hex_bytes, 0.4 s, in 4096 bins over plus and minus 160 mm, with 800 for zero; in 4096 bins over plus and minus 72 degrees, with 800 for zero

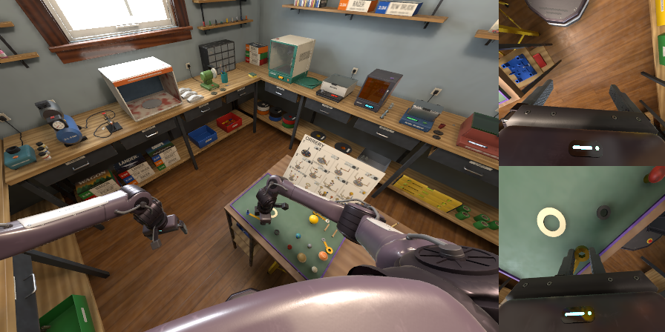R 70 798 351, 0 100 -1, 3 -1 -100, 27. L -330 715 248, 0 100 0, -97 0 -26, 110. Base. Camera 854, 0 75 66, 100 0 0

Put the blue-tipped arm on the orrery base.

7F97FD7FC800800800FF9800800800800800800000800800800
